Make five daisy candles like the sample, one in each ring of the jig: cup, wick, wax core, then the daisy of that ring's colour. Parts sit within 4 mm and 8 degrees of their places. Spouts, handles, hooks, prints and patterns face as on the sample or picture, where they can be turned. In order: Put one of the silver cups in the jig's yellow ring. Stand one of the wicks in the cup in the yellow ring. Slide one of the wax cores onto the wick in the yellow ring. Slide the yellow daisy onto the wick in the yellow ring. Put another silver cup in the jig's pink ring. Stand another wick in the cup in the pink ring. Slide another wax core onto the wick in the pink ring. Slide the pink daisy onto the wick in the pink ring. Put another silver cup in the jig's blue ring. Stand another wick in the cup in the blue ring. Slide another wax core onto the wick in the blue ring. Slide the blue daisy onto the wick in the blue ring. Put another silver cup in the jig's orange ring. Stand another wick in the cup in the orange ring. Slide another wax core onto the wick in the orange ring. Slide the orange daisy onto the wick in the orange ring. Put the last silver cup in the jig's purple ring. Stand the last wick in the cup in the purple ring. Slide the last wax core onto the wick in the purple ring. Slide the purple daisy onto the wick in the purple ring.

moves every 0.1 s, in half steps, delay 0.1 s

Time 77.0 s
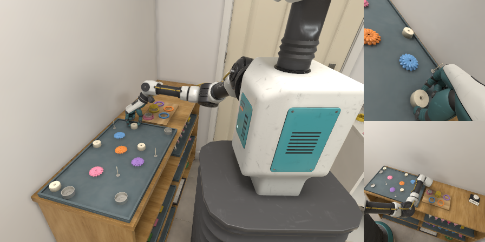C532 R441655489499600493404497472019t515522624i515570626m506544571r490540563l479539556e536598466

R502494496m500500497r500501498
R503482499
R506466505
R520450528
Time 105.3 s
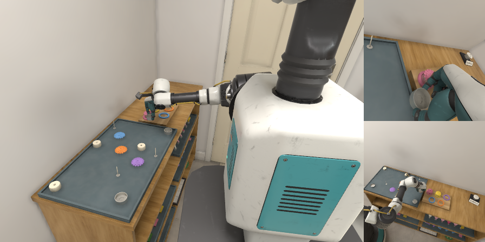C532 R465641494499600501451498587024t515519624i515573625m506544570r490541563l479539557e555585443

R553514596503528499500
R550524592503526499500
R544530581501524498500
R534528557500518500500
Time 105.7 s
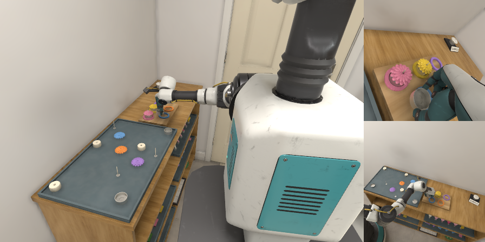C532 R475645514499600502468498595024t514519625i515573625m506544570r490541562l478540556e552587442

R521520533502512501500
R509508513
R504500502
R502496496501500498500
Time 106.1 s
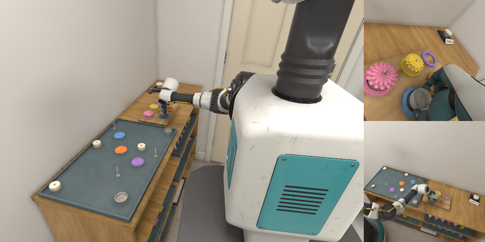C532 R479649521499600502475498597024t514519625i515573625m506544570r490541562l478540556e546592440

hold
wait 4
R500494496
hold
hold
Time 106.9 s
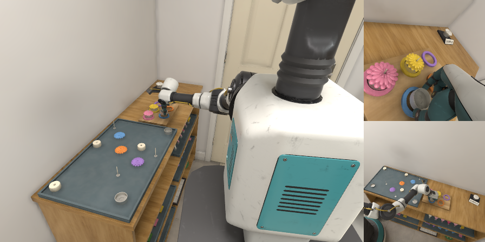C532 R479649520500600502475498597024t514519625i515573625m506544570r490541562l478540556e545593439

hold
R501504498
R501514498
R500518496
R500512496t501503500i501497500
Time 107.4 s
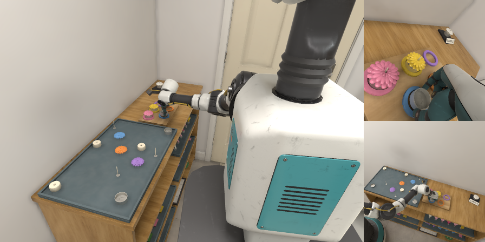C532 R479652521500600502475498597024t514519625i515573625m506544570r490541562l478540556e544594439

R502504496t500501500i500499500
Rt500499500i500501500
R502498496t500496500i500503500
Rt500494500i500505500
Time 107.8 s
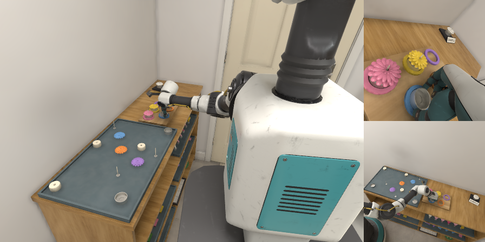C532 R479653521500600502475498597025t514518625i515574626m506544570r490541562l478540556e543595438

Rt500496500i500505500m500500502r500500502l500500501
Rt501498500m500500503l500500502
Rt501500500m500500503
Rm500500502r500500502
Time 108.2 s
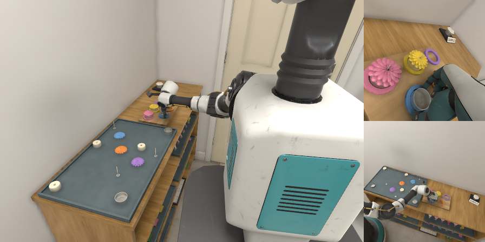C532 R479653520500600502475498597033t515514625i515580626m506543573r490541564l478540558e543596438

Rl500500501
hold
Rr500499501
Rl501499501
hold
R500486496
R499472493
R491460478502494501500t500512500i500488500
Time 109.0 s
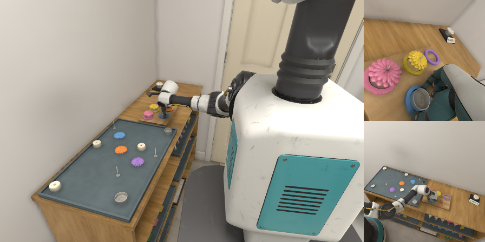C532 R479652520500600502475498597033t515514625i515580626m506543574r490540566l479539560e543595438

R477456448502484501500
R464458421500476500500t500512500i500486500
R456466406500470500500t500510500
R455476399500468500500t500504500i500493500
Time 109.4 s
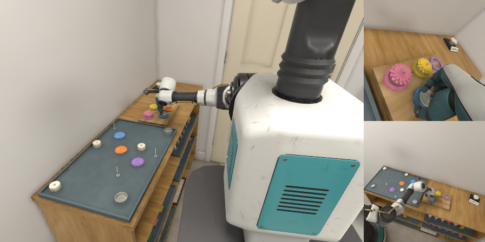C532 R473644510499600503464497593014t515526625i515566626m506543574r490540566l479539560e551588442

R455486394499468502500t500505500
R457492393499468502500t500504499i501494499
R459496394501468503500t500502499i500499499
R459496394502466501500
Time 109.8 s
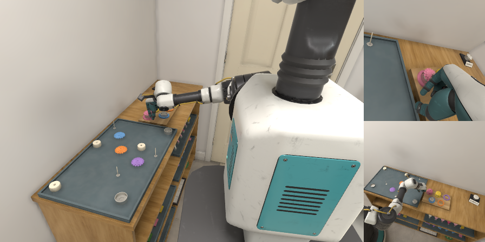C532 R464642489498600504444496583004t515532624i516560625m506543574r490540566l479539560e557582444

R462496393500466500500
R463494392499468502500
R465496393499468502500
R466496393501468503500
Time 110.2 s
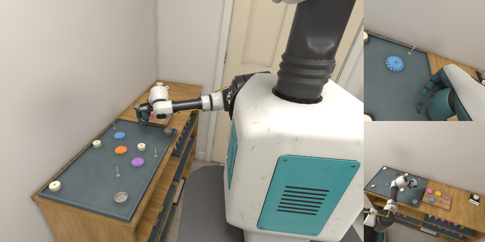C532 R457642467496600504427495568005t515532624i516561625m506544574r490540566l479539560e558589441

R469496393502466501500
R471496389502468501500
R473496390499468502500
R474496391499468502500
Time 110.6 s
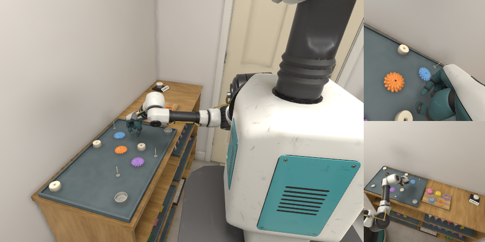C532 R451642445494600504413493549005t515532624i516561625m506544574r490540566l479539560e556605431

R477496390499466502500
R480498389499468502500
R482498390502468501500
R482496390502468501500
